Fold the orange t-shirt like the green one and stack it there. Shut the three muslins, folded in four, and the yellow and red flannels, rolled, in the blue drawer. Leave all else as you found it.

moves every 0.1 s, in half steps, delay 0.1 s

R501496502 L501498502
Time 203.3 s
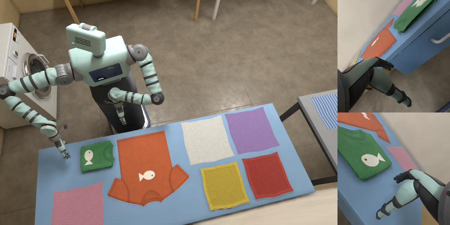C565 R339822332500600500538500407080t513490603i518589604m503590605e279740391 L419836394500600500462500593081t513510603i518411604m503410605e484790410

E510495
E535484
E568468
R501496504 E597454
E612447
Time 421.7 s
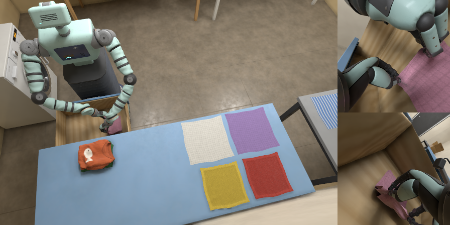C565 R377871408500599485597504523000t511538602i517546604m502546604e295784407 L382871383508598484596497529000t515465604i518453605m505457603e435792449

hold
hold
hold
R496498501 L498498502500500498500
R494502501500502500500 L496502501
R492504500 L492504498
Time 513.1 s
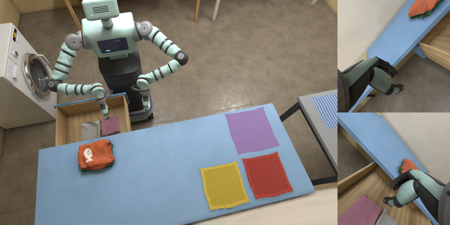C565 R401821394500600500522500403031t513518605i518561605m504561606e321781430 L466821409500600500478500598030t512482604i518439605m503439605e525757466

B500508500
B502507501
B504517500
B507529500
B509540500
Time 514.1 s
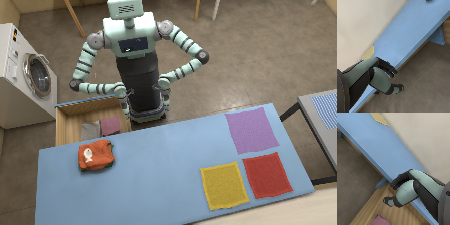C565 R439821395500600500522500403031t513518605i518561605m504561606e362781430 L504821410500600500478500598030t512482604i518439605m503439605e566757467

B513556500
B511549500
B509540500
B507529500
B504518500
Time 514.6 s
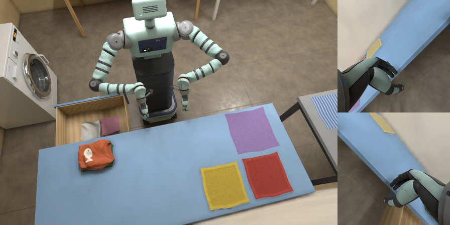C565 R467821395499600500522500403031t513518605i518561605m504561606e387781430 L532821410499600500478500598030t512482604i518439605m503439605e591757467

hold
B502505500
B505510500
B508517500
B510524500
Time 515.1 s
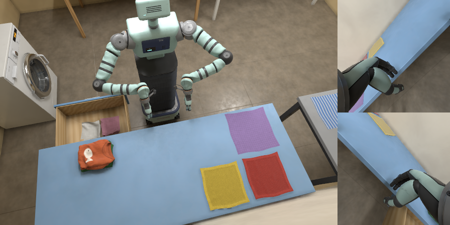C565 R471821394501600500522500403031t513518605i518561605m504561606e394781429 L536820409501600500478500598030t512482604i518439605m503439605e598757466

B513531499
B516537499
B518542500
B520547500
B522551499
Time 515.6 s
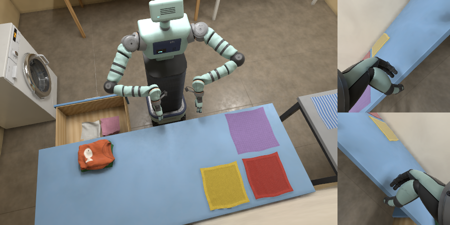C565 R493821390500600500522500403031t513518605i518561605m504561606e417781425 L558821405500600500478500598030t512482604i518439605m503439605e620757462

B523555499
B525559500
B526561500
B527563499
B528565499
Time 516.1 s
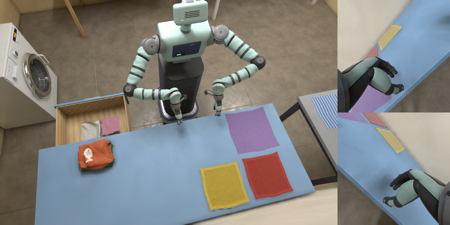C565 R527821384500600500522500402031t513518605i518561605m504561606e451781418 L592821399500600500479500598030t512482604i518439605m503439605e655757455

B528566500
B528565500
B527564499
B526562499
B525560499
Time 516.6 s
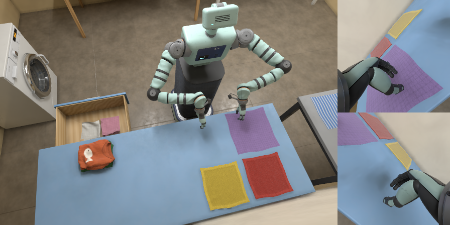C565 R565821377500600500522500402031t513518605i518561605m504561606e489781412 L631821391500600500479500598030t512482604i518439605m503439605e693757448

B524557500
B523553500
B521549500
B519544499
B517539499
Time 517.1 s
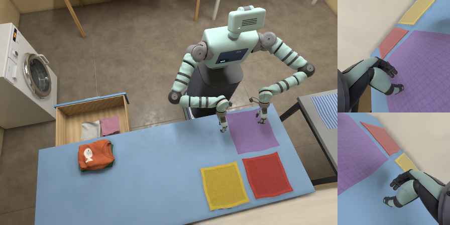C565 R597821371500600500522500402031t513518605i518561605m504561606e520781406 L662821385500600500479500598030t512482604i518439605m503439605e724757442

B514533500
B511527500
B509521500
B506514500
B503507500
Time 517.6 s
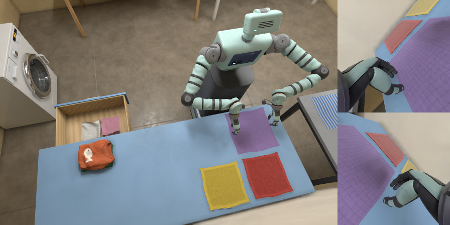C565 R614821368500600500522500402031t513518605i518561605m504561606e534781403 L679821382500600500479500598030t512482604i518439605m503439605e738757439

hold
hold
hold
hold
hold
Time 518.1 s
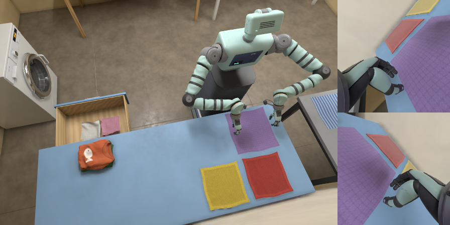C565 R614821368500600500522500402031t513518605i518561605m504561606e535781403 L679820382500600500479500598030t512482604i518439605m503439605e739757439

R504506499 L502506498
R505516497 L503516497
R503526497498500500500 L503526495498498500500
R503534497 L503534495
R503538497498500500500 L503540497
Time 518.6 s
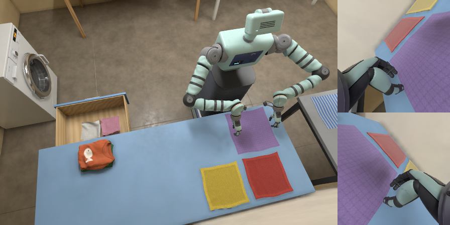C565 R615826367500600499522499402031t513518605i518561605m504561606e536784404 L680825381500600499478501598030t512482604i518439605m503439605e738761439

R502536498 L502540498
R500530500 L500530500
R500520502 L500520502
R500508502 L499508504
hold
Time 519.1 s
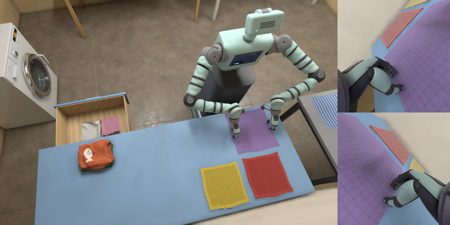C565 R616834366500600499522499402030t513518605i518561605m504561606e537787406 L681834380500600499478501598030t512482604i518439605m503439605e737766439

L500500502
hold
R500500502
R500502502 Lt501501500
R500504502 L500502502
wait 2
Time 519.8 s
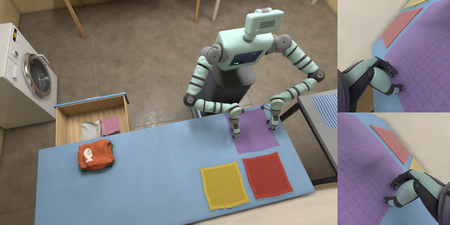C565 R616834366500600499522499402030t512518605i518561605m504561605e537787406 L681834380500600499478501598029t512481604i518439605m503439605e737766439

hold
R500506502 L500504500t501502501
R500504502
hold
L500504502
Rt500502500i500497500m500497500 Lt501498500i500502500m500503500
Rt501511498i500493499m500496499 L500502502t501489498i500507499m500503499
Rt502523493i500485496m500492498 Lt502478494i499514497m500507498
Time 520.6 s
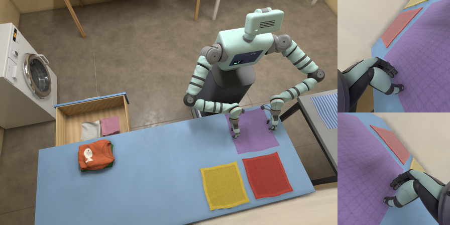C565 R616834366500600499522499402028t512518604i518559605m504560605e537788406 L681834380500600499478501598028t512481605i518440605m503440605e737766439

Rt504531488i499481493m500490496 Lt503472490i499517494m500509497
Rt502519493i500488496m500493498 L500502500t502483494i500511496m500507498
R500500502t500503500i500497500m500497500 L500500502t500497499i500503499m500503500
R499500504t500498502i500500501m500501502 L499500504t499503502i500500501m500499502
R500502502t500496503i500500501 Lt499505503i500499502
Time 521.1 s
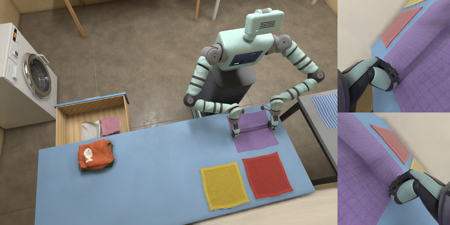C565 R616835366500600499522499402000t514537600i518548603m504550603e537788406 L681835380500600499478501598000t514463600i517451603m503449603e737767439

R500504502t500495502i500501501 Lt499506503
Rt500495502
R498506502t500495502i500502502m500501502 Lt500504501i500498501m500500501
Rt499495502i500503502 L500504502500500500500t500504501
hold
R500506502t499495501i500504501m500502501 Lt499505502i500497501m500498501
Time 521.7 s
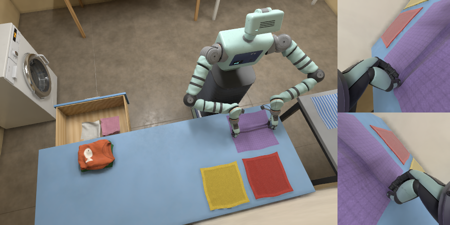C565 R616835366501600498522498402004t513532603i517548604m504550604e537788406 L681835380500600498478502598005t513468603i517451604m503449604e737767439

Rt500493501i500506501m500504501 Lt499507502i500495501m500497501
Rt500491501i500507501m500505501 Lt499509502i500493501m500496501
R498504502t500491502i501508501m500505501 L500502502t500510502m500496501
Rt500491502i501508501m500505501 Lt500510502i501494501m500496501
Rt500495501i500504501m500503501 Lt500505501i501499501m500499501
